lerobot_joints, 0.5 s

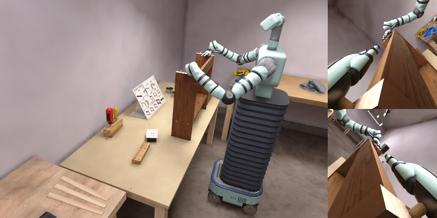R joints 33 49 -9 96 131 -86 -23, 466 -203 1221, 14 47 -87, 23 84 49, 25, tips 47 87 63, 23 121 81, 4 129 86. L joints 35 44 -5 91 133 -96 -21, 473 210 1221, 11 -47 -87, -19 85 -49, 24, tips 47 -87 62, 23 -120 81, 3 -129 86. Torso joints 431. Base. Camera 145 1764 1787, 29 -83 -47, -94 -35 4
{"right_j1.pos": 32.9, "right_j2.pos": 48.6, "right_j3.pos": -8.5, "right_j4.pos": 95.9, "right_j5.pos": 131.3, "right_j6.pos": -85.6, "right_j7.pos": -22.8, "right_grip.pos": 31, "right_thumb_x.pos": 46.9, "right_thumb_y.pos": 87.2, "right_thumb_z.pos": 62.6, "right_index_x.pos": 22.7, "right_index_y.pos": 121.2, "right_index_z.pos": 81.0, "right_middle_x.pos": 3.7, "right_middle_y.pos": 128.8, "right_middle_z.pos": 85.8, "left_j1.pos": 35.0, "left_j2.pos": 44.2, "left_j3.pos": -4.7, "left_j4.pos": 90.8, "left_j5.pos": 133.4, "left_j6.pos": -95.8, "left_j7.pos": -21.3, "left_grip.pos": 30, "left_thumb_x.pos": 47.0, "left_thumb_y.pos": -87.4, "left_thumb_z.pos": 62.2, "left_index_x.pos": 22.8, "left_index_y.pos": -120.0, "left_index_z.pos": 81.5, "left_middle_x.pos": 3.5, "left_middle_y.pos": -129.0, "left_middle_z.pos": 85.9, "t1.pos": 430.7, "forward.pos": 0.0, "left.pos": 0.0, "turn_left.pos": 0.0}

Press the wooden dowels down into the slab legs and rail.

{"right_j1.pos": 30.5, "right_j2.pos": 45.3, "right_j3.pos": -7.1, "right_j4.pos": 94.3, "right_j5.pos": 130.8, "right_j6.pos": -84.0, "right_j7.pos": -27.3, "right_grip.pos": 30, "right_thumb_x.pos": 47.0, "right_thumb_y.pos": 87.5, "right_thumb_z.pos": 62.6, "right_index_x.pos": 22.7, "right_index_y.pos": 122.1, "right_index_z.pos": 80.3, "right_middle_x.pos": 3.7, "right_middle_y.pos": 128.6, "right_middle_z.pos": 86.1, "left_j1.pos": 32.3, "left_j2.pos": 41.0, "left_j3.pos": -2.7, "left_j4.pos": 89.3, "left_j5.pos": 132.5, "left_j6.pos": -94.0, "left_j7.pos": -25.8, "left_grip.pos": 30, "left_thumb_x.pos": 46.8, "left_thumb_y.pos": -87.2, "left_thumb_z.pos": 61.5, "left_index_x.pos": 22.9, "left_index_y.pos": -120.0, "left_index_z.pos": 81.4, "left_middle_x.pos": 3.4, "left_middle_y.pos": -128.9, "left_middle_z.pos": 85.9, "t1.pos": 429.4, "forward.pos": 0.0, "left.pos": 0.0, "turn_left.pos": 0.0}
